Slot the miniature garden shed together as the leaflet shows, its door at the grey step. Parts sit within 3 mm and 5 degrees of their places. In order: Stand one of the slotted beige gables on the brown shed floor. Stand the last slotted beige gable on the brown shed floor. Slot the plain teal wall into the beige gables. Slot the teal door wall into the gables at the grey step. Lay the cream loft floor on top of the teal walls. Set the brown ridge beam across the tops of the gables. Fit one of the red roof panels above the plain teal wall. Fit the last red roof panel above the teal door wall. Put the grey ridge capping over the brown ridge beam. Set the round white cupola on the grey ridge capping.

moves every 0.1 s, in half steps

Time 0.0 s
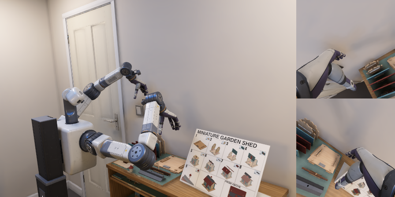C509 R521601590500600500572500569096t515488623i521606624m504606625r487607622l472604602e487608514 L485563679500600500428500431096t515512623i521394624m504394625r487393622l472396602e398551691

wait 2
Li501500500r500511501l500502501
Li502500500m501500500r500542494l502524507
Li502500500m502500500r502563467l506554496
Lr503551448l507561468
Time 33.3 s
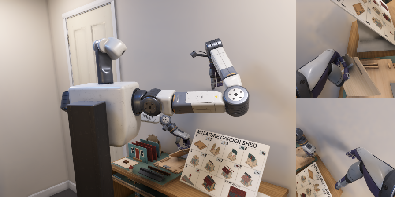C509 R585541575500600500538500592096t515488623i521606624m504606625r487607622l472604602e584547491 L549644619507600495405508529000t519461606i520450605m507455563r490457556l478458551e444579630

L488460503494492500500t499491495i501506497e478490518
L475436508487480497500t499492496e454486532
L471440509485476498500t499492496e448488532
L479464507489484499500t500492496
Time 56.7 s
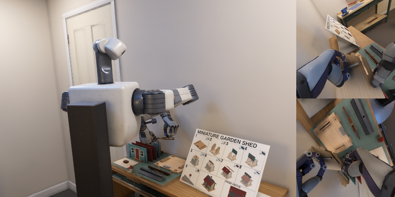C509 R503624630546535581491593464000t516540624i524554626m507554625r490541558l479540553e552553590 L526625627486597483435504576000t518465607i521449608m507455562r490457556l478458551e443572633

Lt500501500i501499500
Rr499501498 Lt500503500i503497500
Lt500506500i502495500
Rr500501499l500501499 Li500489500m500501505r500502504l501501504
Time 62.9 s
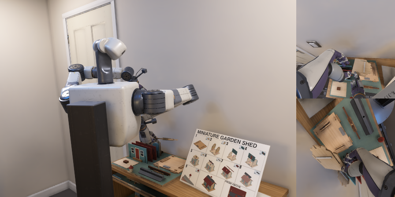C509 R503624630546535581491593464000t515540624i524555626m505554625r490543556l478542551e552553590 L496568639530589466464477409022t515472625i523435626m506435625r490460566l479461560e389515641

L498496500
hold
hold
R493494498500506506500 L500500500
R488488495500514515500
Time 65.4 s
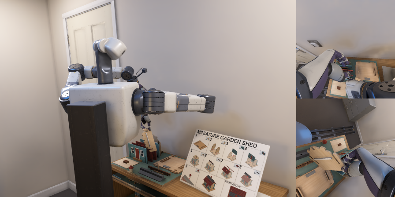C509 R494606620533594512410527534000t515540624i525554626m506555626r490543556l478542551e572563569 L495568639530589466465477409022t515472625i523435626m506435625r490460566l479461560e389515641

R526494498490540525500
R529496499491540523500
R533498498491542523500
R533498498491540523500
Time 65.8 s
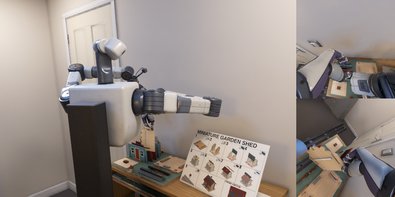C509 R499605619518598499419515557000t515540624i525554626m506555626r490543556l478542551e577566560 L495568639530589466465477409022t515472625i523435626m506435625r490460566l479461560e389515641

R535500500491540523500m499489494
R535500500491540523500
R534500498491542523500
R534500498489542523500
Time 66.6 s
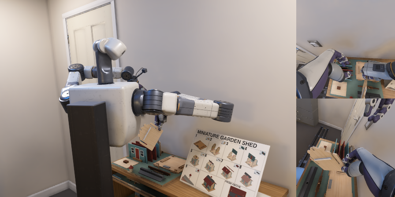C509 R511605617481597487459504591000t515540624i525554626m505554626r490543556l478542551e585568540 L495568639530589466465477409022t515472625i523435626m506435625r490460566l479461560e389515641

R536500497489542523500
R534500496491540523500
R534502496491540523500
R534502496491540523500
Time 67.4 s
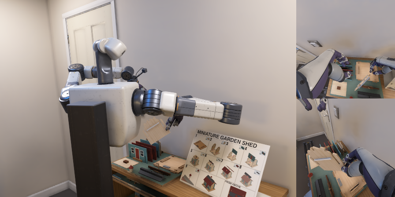C509 R523605616446584496512512599000t515540624i525554626m505554626r490543556l478542551e588566520 L495568639530589466465477409022t515472625i523435626m506435625r490460566l479461560e389515641

R526502496494530516500
R520502497493526514500
R514500499496518509500t504523490i495486493
R510500498498512507500
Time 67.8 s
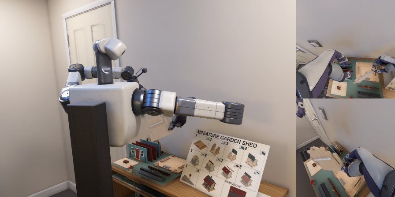C509 R527605615438578504528518594000t515540624i524554625m505554626r490543556l478542551e588564515 L495568639530589466465477409022t515472625i523435626m506435625r490460566l479461560e389515641

R506500499
hold
R500500500500500500500
hold
hold
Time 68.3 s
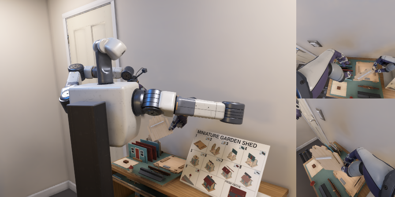C509 R528605615437577505531519593000t515540624i522555625m505554625r490543556l478542551e588564514 L495568639530589466465477409022t515472625i523435626m506435625r490460566l479461560e389515641

L500494498498498500500
L504494493496496499500
L515520478496494499500
L526552465496494501500e537504507
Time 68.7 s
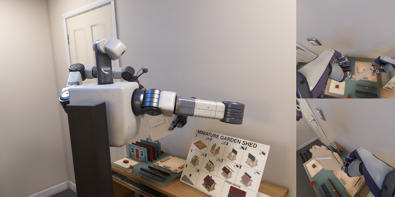C509 R528605615437577505530519593000t515540624i522555625m505554625r490543556l478542551e588564514 L496568637531588465467475409022t515472625i523435626m506435625r490460566l479461560e390515641

R500500502 L530566464496496501500e544510510
L528558470e537512509
L517544479
L511530485
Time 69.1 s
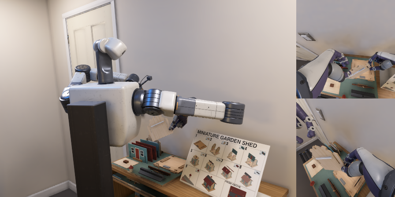C509 R528605615437577505530519593000t515540624i522555625m505554625r490543556l478542551e588564514 L502581631531588464469474409022t515472625i523435626m506435625r490460566l479461560e398517642

Rt503523490 L504516493
hold
hold
hold
L507518494
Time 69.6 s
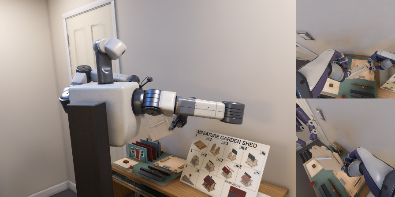C509 R528605615437577505530519593000t515540624i522555625m505554625r490543556l478542551e588564514 L502582630531588464469474409022t515472625i523435626m506435625r490460566l479461560e399518643

L511536487
L514546482
L513538486
L512528489
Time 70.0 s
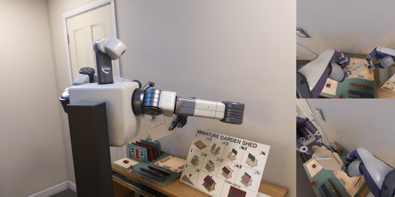C509 R528605615437577505530519593000t515540624i522555625m505554625r490543556l478542551e588564514 L505590627531588464469474409022t515472625i523435626m506435625r490460566l479461560e404521644

L506518492
L503510495
hold
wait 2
Lt500494500i500506500m500505500
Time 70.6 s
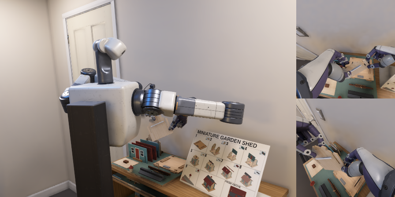C509 R528605615437577505530519593000t515540624i522555625m505554625r490543556l478542551e588564514 L505592626531588464469474409022t515472625i523435626m506435625r490460566l479461560e405523644

Rt502523490i498486494
Lt500494500i500506500m500505500
Lt500495500i500506500m500505500
Lt500495500i500506500m500505500
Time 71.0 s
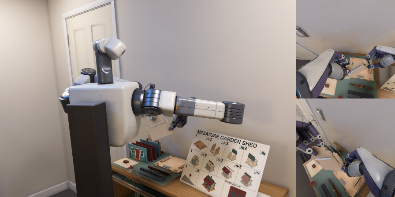C509 R528605615437577505530519593000t514540624i523554625m505554625r490543556l478542551e588564514 L505592626531588464469474409009t515465625i524442626m506441625r490460566l479461560e405523644

Lt500495500i500506500m500505500
Lt500495500i500506500m500505500
Lt500500499i500502499m500505500
Lt500494498i499504498m500502499
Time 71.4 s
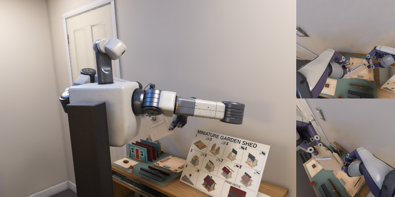C509 R528605615437577505530519593000t514540624i523554625m505554625r490543556l478542551e588564514 L505592626531588464469474409002t515463625i524446626m507446626r490460566l479461560e405522644

Lt501486495i498506497m499503497r500500497l500500498
Lt502480493i498509497m499505496l500500497
Lm499506496r500500497
Li498510496m500507496r500500497l501500497
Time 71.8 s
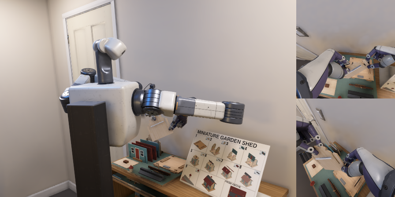C509 R528605615437577505530519593000t514540624i523554625m505554625r490543556l478542551e588564514 L506592626531588464469474409000t515461624i524446626m506446625r490460563l479461557e405522644

Li497510496r500500497
Lt502482493m500506497r500500497l501499498
Lr500500497l500500498
hold
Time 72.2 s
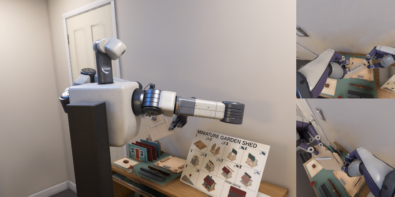C509 R528605615437577505530519593000t514540624i523554625m505554625r490543556l478542551e588564514 L506592626531588464469474409000t515461624i524447626m507446625r490460560l479460554e405523644

Rt501517493i498489496m500492496 Lr500499497l500500498
Rt500506498i499496499m500497499
Rt500499500i500501500m500501500
Rt500497500i500503500m500503500 Lr499499499l500499499
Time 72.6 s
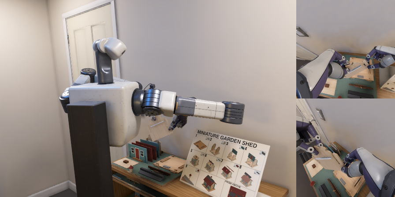C509 R528605615437577505530519593003t514538625i523556626m505555626r490543556l478542551e588564514 L506592626531588464469474409000t515461624i524447626m507446625r490459557l479460552e405523644

Rt500496500i500505500m500505500
Rt500494500i500506500m500507500r500498504l500498504
Rt501496500i500504500m501505500r500499503l500499503 Lr500498499l500499499
Rm501502500r500498507l501498506
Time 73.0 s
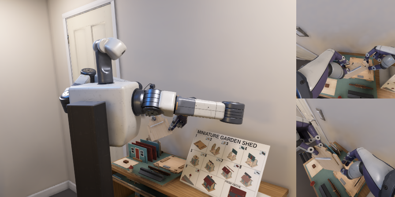C509 R528605615437577505530519593014t515532625i523561626m506562625r490541559l478540554e588564514 L505592626531588464469474409000t515461624i524447626m507446625r490458556l478459551e405523644

Rr500499504
Rl500500503
Rr500500502l500500502
hold
Rr500500502
Rr500500502l501500501
R508490498
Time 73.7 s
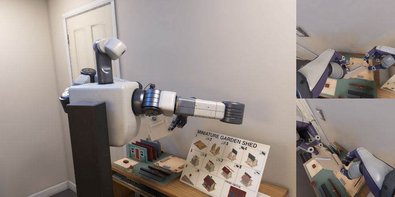C509 R528605615437577505530519593014t515532624i523561626m506561625r490540565l478539559e588564514 L506592626531588464469474409000t515461624i524447626m507446625r490457556l478459551e405523644

R522472499
R534458498
R538452497
R536456497
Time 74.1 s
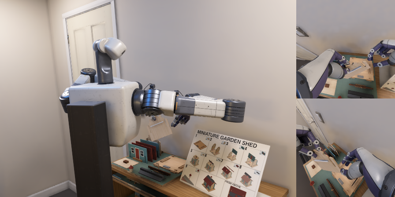C509 R533598615437577505531519593014t515532624i523561626m506561625r490540566l479539559e588561512 L506592626531588464469474409000t515461624i524447626m507446625r490457556l478459551e405523644

R526466498
R516480498
hold
hold
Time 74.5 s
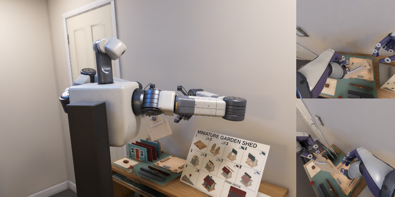C509 R537593614437577505530519593014t515532624i523561626m506561625r490540566l479539559e588559510 L506592626531588464469474409000t515461624i524447626m507446625r490457556l478459551e405523644

hold
hold
hold
R500502500
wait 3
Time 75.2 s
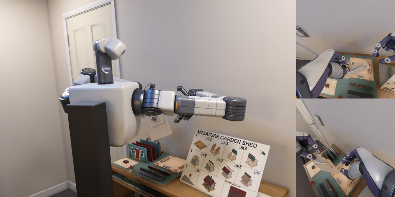C509 R537594614437577505530519593014t515532624i523561626m506561625r490540566l479539559e588559510 L506592626531588464469474409000t515461624i524447626m507446625r490457556l478459551e405523644

R507480486499500494500
R513456470499500488500
R521430453500502482500
R525418442499500478500
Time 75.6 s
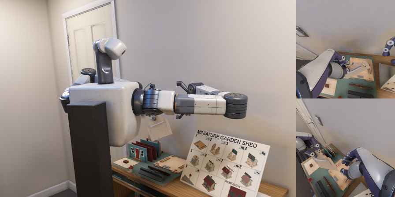C509 R540585608444583505533516593014t515532624i523561626m506561625r490540566l479539559e588555506 L506592626531588464469474409000t515461624i524447626m507446625r490457556l478459551e405523644

R530414437498500476500
R532414438498500474500
R540416438498500474500
R547422439498500474500
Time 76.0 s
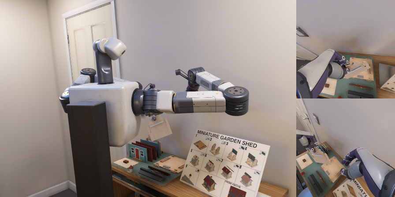C509 R548568595460591504536512593014t515532624i523561626m506561625r490540566l479539559e586548497 L505592626531588464469474409000t515461624i524447626m507446625r490457556l478459551e405523644

R555428439498500474500
R562432441498500474500
R568436442497500472500
R572440443497500472500
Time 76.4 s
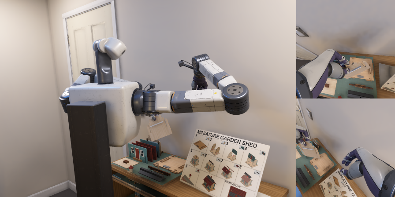C509 R561555583478597503538506592014t515532624i523561626m506561625r490540566l479539559e583545488 L505592626531588464469474409000t515461624i524447626m507446625r490457556l478459551e405523644

R569442446496500474500
R567444446496500474500e493498481
R558452452497500478500e495502487 Le501492498
R548460461499500480500 Lt504482493
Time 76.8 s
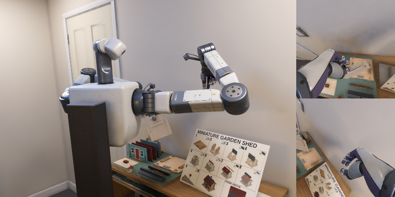C509 R574545572493600500539502592014t515532624i523561626m506561625r490540566l479539559e581544484 L506592626531588464469474409000t515461624i524447626m507446625r490457556l478459551e405522644

R536472472499500486500
R524480482500500490500
R512490491
hold
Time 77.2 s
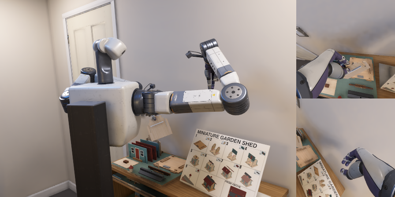C509 R578541569500600500539500592014t515532624i523561626m506561625r490540566l479539559e580544482 L506592626531588464469474409000t515461624i524447626m507446625r490457556l478459551e405522644

L500500500
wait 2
L507504496504510499500
L516510492508524498500
L525516485512538497500
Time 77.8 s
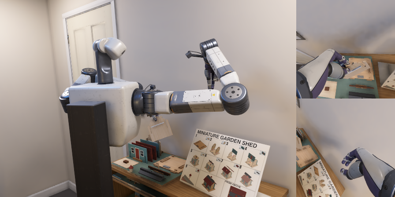C509 R578541569500600500539500592014t515532624i523561626m506561625r490540566l479539559e580544482 L507593625528589464460477411000t515461624i524447626m507446625r490457556l478459551e406522644

L533518482513546495500
L536520479515552494500
L536520479516554496500e523516502
L536520481517554496500e529510499
